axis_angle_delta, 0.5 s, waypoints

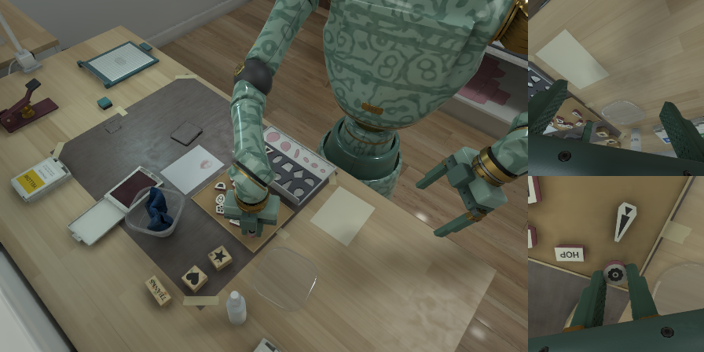R 616 -130 40, 2 0 -100, -33 94 -1, 23. L 467 196 177, 21 -36 -91, 86 50 0, 100. Base. Camera 951 60 753, -54 -26 -80, -46 89 2

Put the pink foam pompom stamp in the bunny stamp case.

right position: -10.9 -1.5 2.3; rotation: -0.43 0.61 0.67 0.1; gripper: 1.3
left position: 0.0 0.0 0.0
base: 0.0 0.0 0.0
